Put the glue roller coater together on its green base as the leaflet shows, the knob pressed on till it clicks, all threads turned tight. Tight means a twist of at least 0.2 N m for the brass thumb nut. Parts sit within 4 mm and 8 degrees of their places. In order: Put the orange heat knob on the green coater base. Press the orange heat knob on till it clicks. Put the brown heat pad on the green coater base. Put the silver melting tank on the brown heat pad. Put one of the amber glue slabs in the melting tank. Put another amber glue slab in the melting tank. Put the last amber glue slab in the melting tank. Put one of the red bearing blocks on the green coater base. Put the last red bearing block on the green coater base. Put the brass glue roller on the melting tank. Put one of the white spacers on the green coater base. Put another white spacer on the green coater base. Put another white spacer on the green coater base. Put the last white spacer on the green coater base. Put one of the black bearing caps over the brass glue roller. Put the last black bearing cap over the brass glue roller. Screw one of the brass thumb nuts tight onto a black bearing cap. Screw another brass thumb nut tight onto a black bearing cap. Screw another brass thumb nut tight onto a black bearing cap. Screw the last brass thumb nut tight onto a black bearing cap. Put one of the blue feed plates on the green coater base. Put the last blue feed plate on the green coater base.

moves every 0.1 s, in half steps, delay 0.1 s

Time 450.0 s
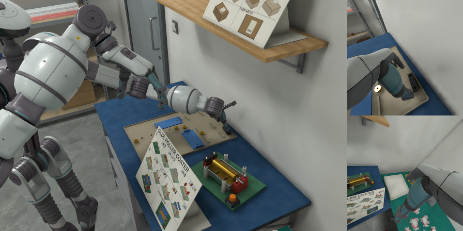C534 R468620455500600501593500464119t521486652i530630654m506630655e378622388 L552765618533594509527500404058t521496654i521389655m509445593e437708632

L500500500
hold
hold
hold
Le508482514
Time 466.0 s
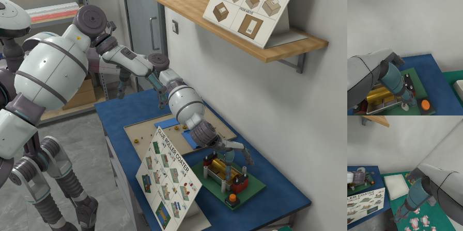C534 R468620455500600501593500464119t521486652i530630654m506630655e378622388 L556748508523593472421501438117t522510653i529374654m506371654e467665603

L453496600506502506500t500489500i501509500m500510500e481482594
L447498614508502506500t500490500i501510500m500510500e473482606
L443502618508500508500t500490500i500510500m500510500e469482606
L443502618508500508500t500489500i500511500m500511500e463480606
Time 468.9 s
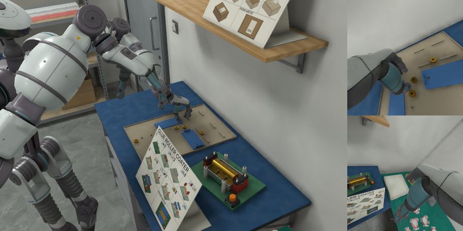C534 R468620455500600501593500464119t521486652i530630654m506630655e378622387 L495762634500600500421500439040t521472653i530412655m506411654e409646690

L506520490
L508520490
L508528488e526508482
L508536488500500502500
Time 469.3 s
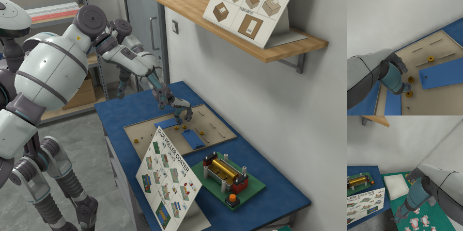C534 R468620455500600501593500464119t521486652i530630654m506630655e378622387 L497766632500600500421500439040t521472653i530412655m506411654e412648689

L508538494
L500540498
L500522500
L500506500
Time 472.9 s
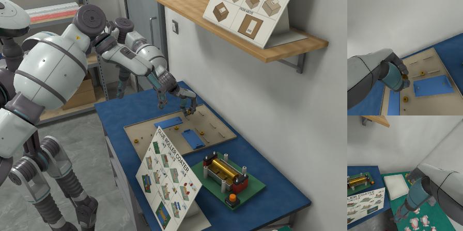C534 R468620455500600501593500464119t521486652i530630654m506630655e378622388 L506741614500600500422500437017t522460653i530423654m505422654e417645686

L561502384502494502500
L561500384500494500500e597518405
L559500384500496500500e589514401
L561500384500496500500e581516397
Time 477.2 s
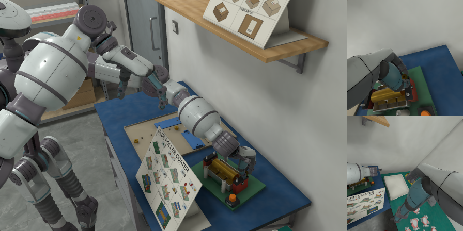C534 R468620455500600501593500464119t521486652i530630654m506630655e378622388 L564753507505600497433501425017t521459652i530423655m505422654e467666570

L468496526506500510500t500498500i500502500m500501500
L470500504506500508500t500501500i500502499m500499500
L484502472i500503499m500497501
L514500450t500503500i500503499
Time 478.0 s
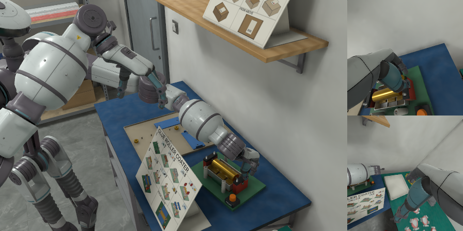C534 R468620455500600501593500464119t521486652i530630654m506630655e378622388 L567752503499600501434500425023t521461652i530420654m505415655e463667554

L502498548t500501500i500499500e522490572
L476496560t500502501m500501500
L456500552t500503501m500499501
L436502536
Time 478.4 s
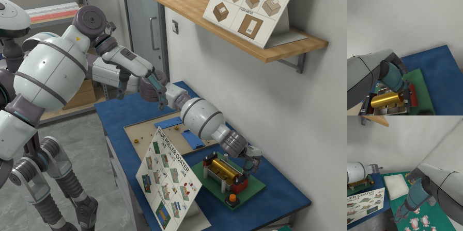C534 R468620455500600501593500464119t521486652i530630654m506630655e378622387 L568752509501600500433501426024t526465653i530420654m506420654e466666563

L442506510t491493498
L472502468
L508500444t499499500e493498430
L538504442t501501500
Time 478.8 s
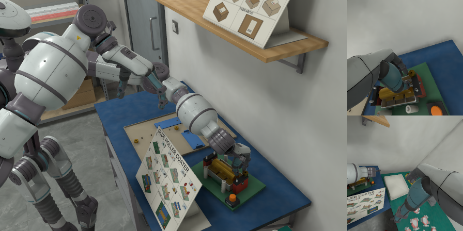C534 R468620456500600501593500464119t521486652i530630654m506630655e378622388 L558752511501600500433501425024t520464653i530419654m506419654e468666575

L555504442i501507499
L552504468i500509499
L542504498i500502500m501507498
L516500534m500506498
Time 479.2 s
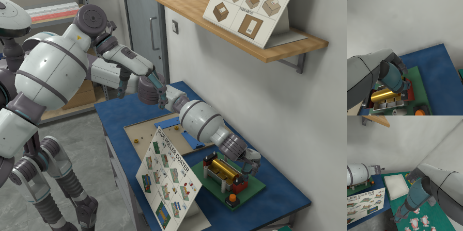C534 R468620455500600501593500464119t521486652i530630654m506630655e378622388 L568752502499600500434500425027t521465653i530420654m506415656e463667552

L488498556i500499500m500501499
L466500560m500499500e529488624
L442502546t500500501e521488616
L436504526t493495500e513494588
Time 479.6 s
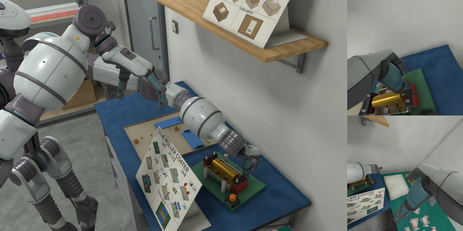C534 R468620455500600501593500464119t521486652i530630654m506630655e378622387 L567752509501600500433501426029t527469653i530420654m506420654e466666565

L458504486t495493499e504500522
L490502450t499498499e494504454
L526500438t501500500e485506408
L550502438e475508378
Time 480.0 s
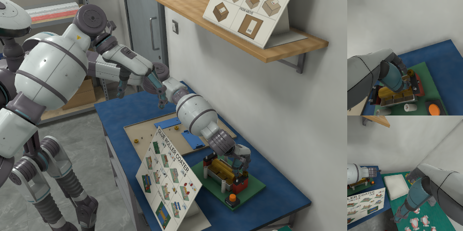C534 R468620456500600501593500464119t521486652i530630654m506630655e378622388 L559752510501600501434501425026t520464653i529416655m506419654e468666573

L556506459i500510498
L552506486m501507499
L524504522i500501500m501507499
L496498548i500499501m500502500
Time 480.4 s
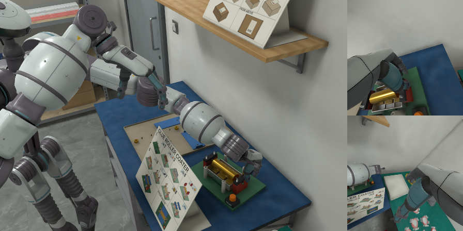C534 R468620455500600501593500463119t521486652i530630654m506630655e378622388 L570753502499600500433500425025t521465653i530421654m506418655e462668549

L472498562
L446500554i500499500m500499500e525488628
L436502534t495498499e517490600
L450502498t494494499e506496540
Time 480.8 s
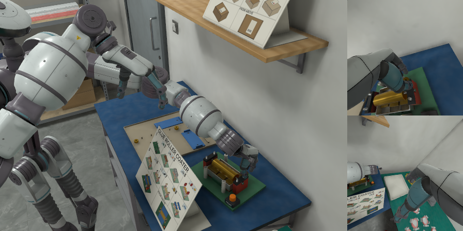C534 R468620455500600501593500464119t521486652i530630654m506630655e378622387 L564752511501600500433501426030t526470654i530420655m506420654e467666570

L480502456
L523502436t500499500
L550506438t501500500
L556504454i501510499
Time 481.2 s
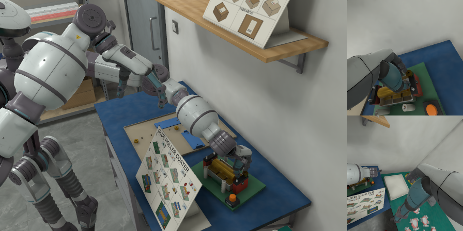C534 R468619456500600501593500464119t521486652i530630654m506630655e378622388 L560752508500600501434501425029t521464653i529411656m506419654e467666568

L552504478i500506499
L528504514i500501500m500508498
L500498548m500503499
L476498566m500501500e535486628
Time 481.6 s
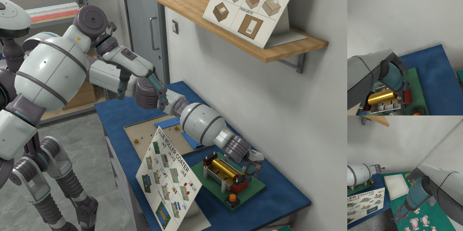C534 R468620454500600501593500463119t521486652i530630654m506630655e378622387 L570753502499600501433500426024t522464653i530421655m506419654e462668549

L450500558m500499500
L438502538
L448504504t493494498
L476500462
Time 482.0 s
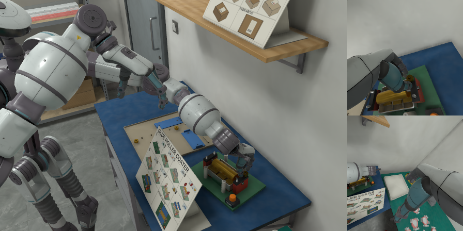C534 R468620456500600501593500464119t521486652i530630654m506630655e378622388 L561753513501600500433501425027t523467654i530420655m506420654e468666575

L517502436t500499500
L544506440t501500500
L552504458i501508498
L542504484i500508498
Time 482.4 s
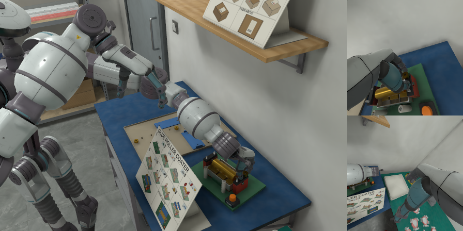C534 R468620456500600501593500464119t521486652i530630654m506630655e378622388 L563752505500600501434500425030t521464653i530414656m505415655e465667562

L522502496i500502499m501507498
Li500499500m501505499
L502498504m500501500
hold
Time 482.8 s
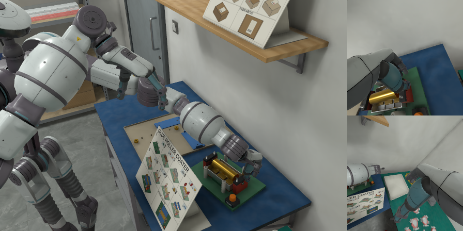C534 R468620454500600501593500463119t521486652i530630654m506630655e378622387 L569753502500600501433500425024t521464653i530420654m506420654e463668553

hold
hold
hold
hold
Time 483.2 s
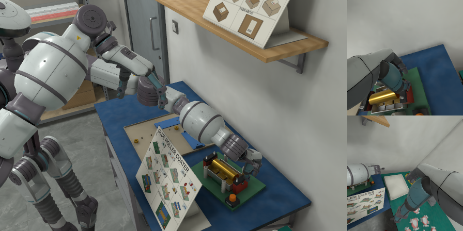C534 R468620455500600501593500464119t521486652i530630654m506630655e378622388 L569753503500600500433500425024t521464653i530419654m506420654e463668553

L502500500
hold
hold
hold
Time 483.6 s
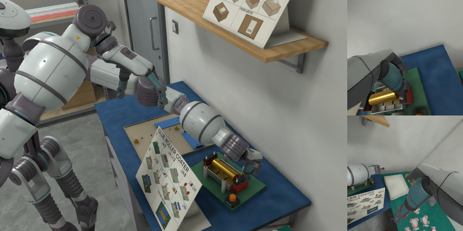C534 R468620455500600501593500464119t521486652i530630654m506630655e378622388 L569753503500600500433500425024t521464653i530419654m506420654e463668552

L502500522
L500500544498500500500e520490566
L476500554e527486602
L446500548e523488618
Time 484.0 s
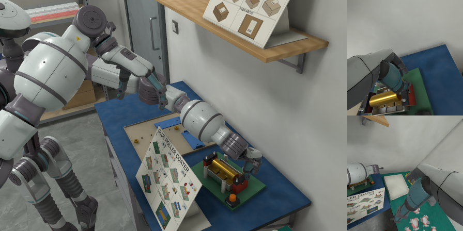C534 R468620454500600501593500464119t521486652i530630654m506630655e378622387 L569753507500600500433501425025t521464653i530419654m506420654e465668559

L438504530e513496586
L452500496t494495499e506500532
L488498452t498498500
L531504430t500500501
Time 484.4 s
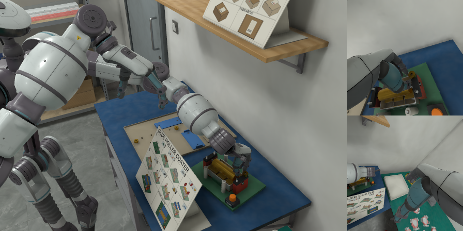C534 R468619456500600501593500464119t521486652i530630654m506630655e378622388 L558753512501600499433500425025t521465653i530419654m506420654e468666576

L553504436t501500500
L552504458i501509499
L546504480
L524500518i500501500m501507498
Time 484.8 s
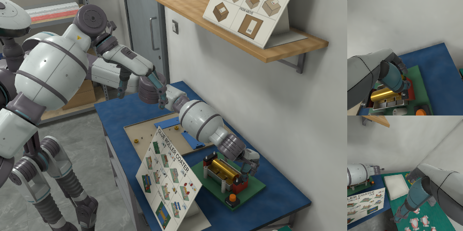C534 R468620455500600501593500464119t521486652i530630654m506630655e378622388 L567753502499600500434499425028t521464653i530419654m505414656e463668554

L500496554m500502499
L472498568e535486630
L446500558m500499500e529484630
L440500532e517490596
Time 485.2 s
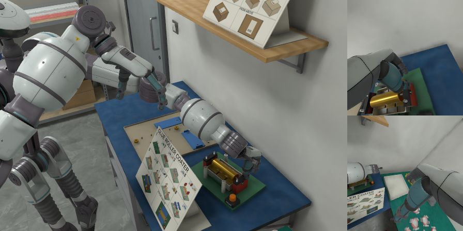C534 R468620455500600501593500464119t521486652i530630654m506630655e377622387 L567753509501600500433500426026t526467653i530420654m506420654e466667563

L450504498t494493499
L480500456t498497500
L525498434t500499500
L549502436t501501500
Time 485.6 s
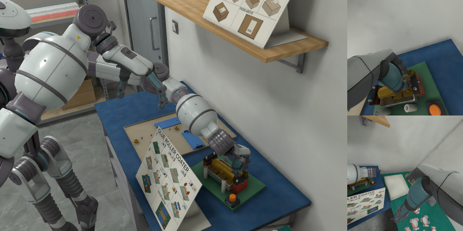C534 R468620456500600501593500464119t521486652i530630654m506630655e378622388 L558753510501600500433500425026t521464653i530417655m506419654e467666574

L552504454t501501500i501509499
L550504474i500505499
L530502510i500501500m501508499
L504498548m500503500
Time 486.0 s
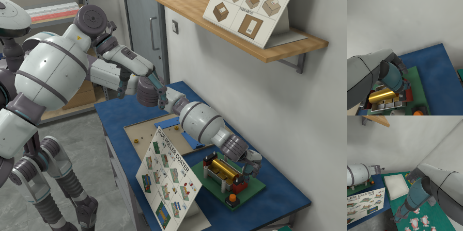C534 R468620455500600501593500464119t521486652i530630654m506630655e378622388 L569753501499600499433499425026t521465653i530420655m506417654e462668549

L478498566i500499500m500501500e535488626
L450500560m500499500e531484632
L440500538
L446504506t494493499
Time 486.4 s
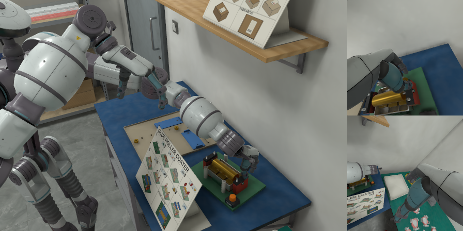C534 R468620455500600501593500464119t521486652i530630654m506630655e377622387 L565753510501600499433500426030t526470654i530420654m506420654e467666569

L472500464
L514500438t500499500
L546504436
L554504448i501508499
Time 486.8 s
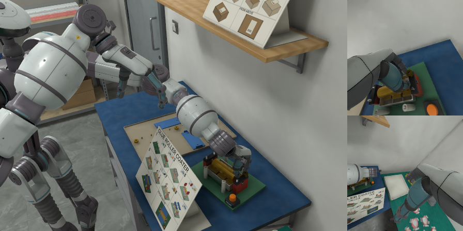C534 R468619456500600501593500464119t521486652i530630654m506630655e378622388 L560753508501600500434500425028t521464653i529412656m506419654e467667570

L552504470i500508499
L534502500i500502500m501508498
L510498540i500499500
L484498564m500501500e535488618
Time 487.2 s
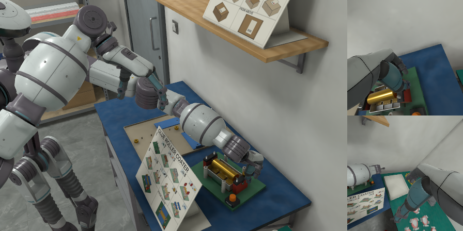C534 R468620454500600501593500463119t521486652i530630654m506630655e378622388 L570753501499600500433499426024t521464653i530421655m506419655e462668549

L456500564m500499500e533484634
L440500544
L444504514t493494498
L464502472
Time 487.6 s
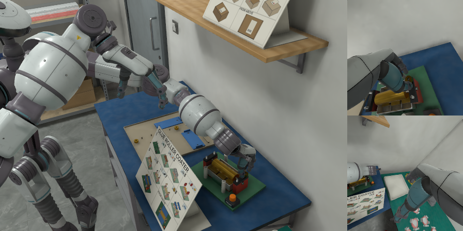C534 R468620456500600501593500464119t521486652i530630654m506630655e378622388 L562753513501600500433500425029t524469654i530419655m506419654e467666574

L506500440t499499500
L543502434t500501500
L554502452i500507499
L542502484i500510498
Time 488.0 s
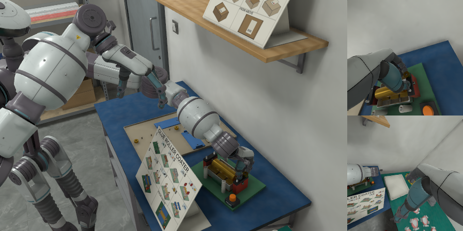C534 R468620456500600501593500464119t521486652i530630654m506630655e378622388 L562753506500600500434500425030t521465653i530412656m506417655e466667564

L506502512i500503499m501508498
L476502532i500499500m500506499e519492572
L476500530e516490560
Lm500505498e506496522
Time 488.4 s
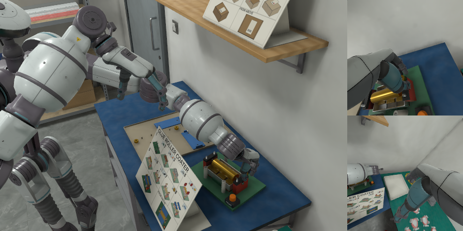C534 R468620454500600501593500463119t521486652i530630654m506630655e378622387 L565754506500600500433500425026t521465653i530420654m506417655e466667563

Lm500500499
Lm500498500
hold
hold
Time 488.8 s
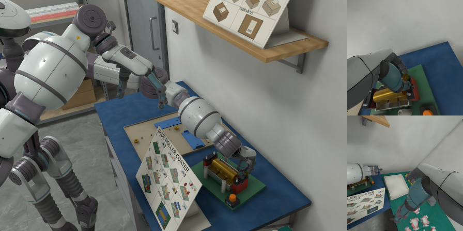C534 R468620455500600501593500464119t521486652i530630654m506630655e378622388 L564753508500600500433500425025t521465653i530419654m506421654e466667566

hold
L498498504
hold
hold
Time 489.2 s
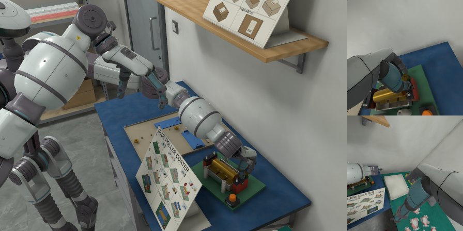C534 R468620455500600501593500464119t521486652i530630654m506630655e378622388 L564753508500600500433500425025t521465653i530419655m506420654e466667566

Lt501501500
Lt501497500i500504500m500503500
Lt500496500i500505500m500504500
Li500502500
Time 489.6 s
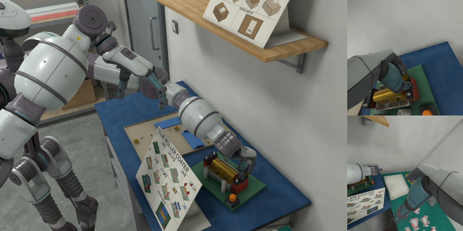C534 R468620455500600501593500464119t521486652i530630654m506630655e378622388 L564753508500600500433500425024t521465653i530420655m506420654e466667567

L500500500t500497501i500499500m500504501
Lt500502500m500504500
Lt500499500i500502500m500499500
Lt501485496i500512497m500503498
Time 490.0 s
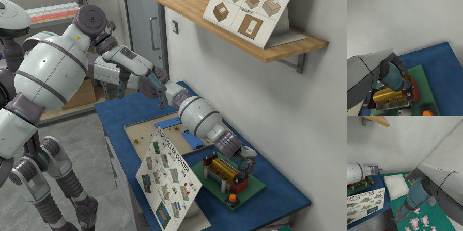C534 R468620455500600501593500464119t521486652i530630654m506630655e378622388 L564753508500600500433500425020t521462654i530420655m506424655e466667566

Lt502475492i500518494m500507496
Lt502480493i500515495m500507497
Lt503477492i499516494m501507497
Lt503476491i499517494
Lt503472490i499520493m501508497
Lt503478492i499516494m500506497
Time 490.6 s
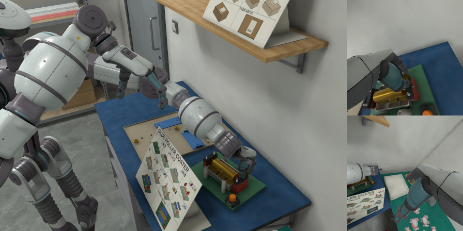C534 R468620455500600501593500464119t521486652i530630654m506630655e378622388 L564753508500600500433500425015t521460653i530423654m506425654e466667566

L500498500500506500500t503476491i499517494m500507497
L500498500500516500500t503472490i499520493m500508497
L500498500500526500500t503478492i499517494m500506497
L500498500500534500500t503476492i499518494
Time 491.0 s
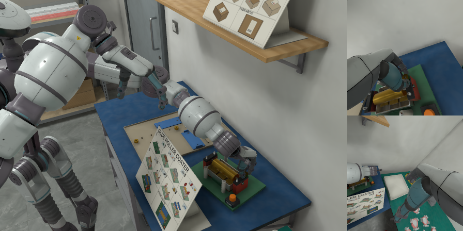C534 R468620455500600501593500464119t521486652i530630654m506630655e378622388 L564753508500600500428500431015t522460653i530422655m506426653e467667569

L500498500500538500500t503473489i499520492m501507497
L498498500498538500500t502469487i500523491m501507497
L498498500498540500500t502468487i500524491e506486554
L500498498498540500500
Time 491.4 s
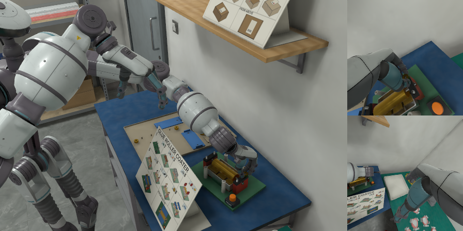C534 R468620455500600501593500464119t521486652i530630654m506630655e378622388 L564753508500600500412500453014t524459652i531422655m506427653e468666579

L500498500498538500500t501469487m501507497
L500496500498538500500
L500496500498538500500
L500496500498536500500t498471488
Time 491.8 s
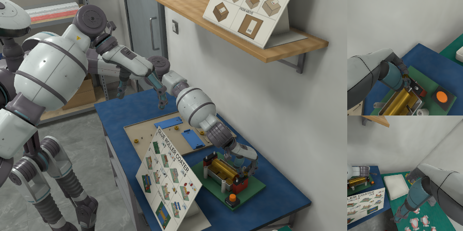C534 R468620455500600501593500464119t521486652i530630654m506630655e378622388 L564753508500600500402500481012t526457652i532423654m506427653e468664589

L500496500498526500500
L500496498500512500500
Le502492502
hold
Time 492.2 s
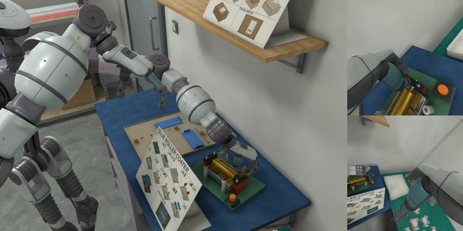C534 R468620455500600501593500464119t521486652i530630654m506630655e378622388 L564754508500600500400500496012t526457652i532423654m506428653e468664594

Lt496471487
hold
L500496498498510500500
L500496498498524500500
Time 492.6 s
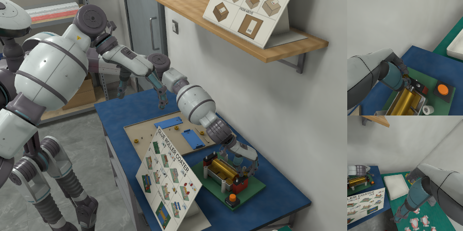C534 R468620455500600501593500464119t521486652i530630654m506630655e378622388 L564754508500600500400500496012t526457652i532423654m506428653e469663594

L500496498500534500500t495471488
L500496498500538500500
L500496498498528500500
hold
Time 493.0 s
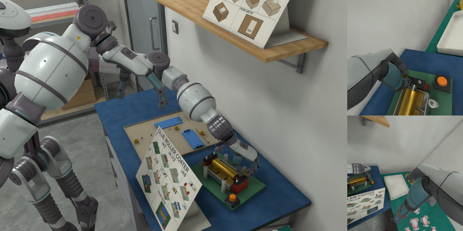C534 R468620455500600501593500464119t521486652i530630654m506630655e378622388 L564754509500600500402500520011t526457652i532423655m506428653e468663599

Lt494471487i498524490
L500496496500502500500
Lt493471488
L500500500500500500500
hold
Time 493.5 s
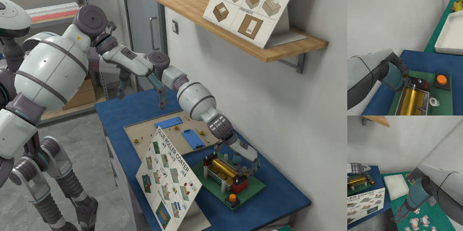C534 R468620455500600501593500464119t521486652i530630654m506630655e378622388 L564754509501600500402500522011t526457652i532423654m506428653e468663600

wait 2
Lt492471487
Lt495484494i498513495m501503498
Lt500498500i500501500m500501500
Lt500501500i500499500m500499500
hold
Lt499500500m500498500
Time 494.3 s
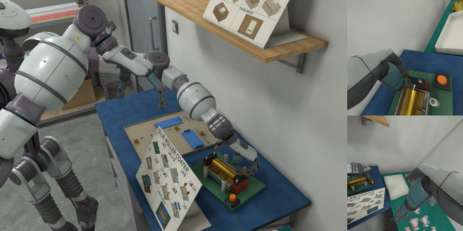C534 R468620455500600501593500464119t521486652i530630654m506630655e378622388 L564754509501600500402501522014t527459653i532421655m506427653e468663600

Lt499501500i500500499
Lt499504500i500496500m500495500
Lt497510500i499492500m500489501
Lt496509500i498493500m501487501
L500498500t497505501i498497500m500493501
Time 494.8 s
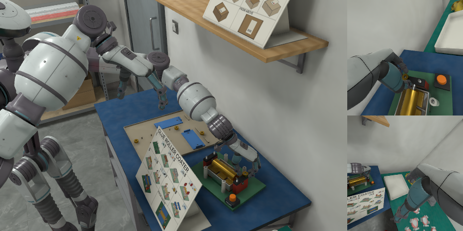C534 R468620455500600501593500464119t521486652i530630654m506630655e378622388 L563754509500600500402500522029t525466653i532415655m506418654e468663600

Lt498501500i499501500m500499500
Lt499500500
Lt499500500m500501500
hold
L498488502
L494468508500498500500
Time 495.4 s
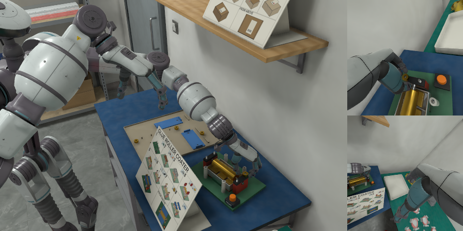C534 R468620455500600501593500464119t521486652i530630654m506630655e378622388 L563754509500600500402500522034t522469653i530415654m506414654e468663600

L484458526500494500500
L466470554500490502500
L449490582500486502500e483482592
L437498602500484502500e475484608
